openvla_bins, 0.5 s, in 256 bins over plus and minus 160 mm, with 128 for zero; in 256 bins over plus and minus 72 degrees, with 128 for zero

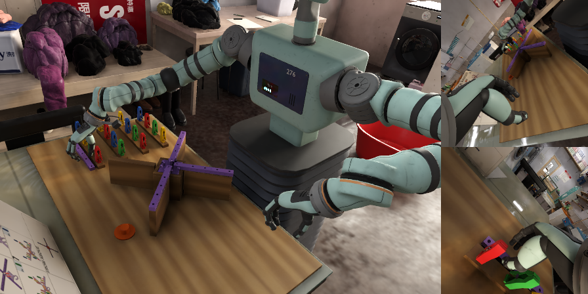R -447 29 1077, -9 82 56, -78 29 -55, 26, tips 13 20 104, 17 59 105, 3 58 105. L 129 158 644, -10 82 56, 85 36 -39, 31, tips 12 -18 104, 18 -61 105, 4 -62 105. Base. Camera 703, 9 -83 -55

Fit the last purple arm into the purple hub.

127 134 132 128 128 128 84 128 128 128 128 128 128 128 128 128 128 128 128 128 128 128 98 128 128 128 128 128 128 128 128 128 128 128 128
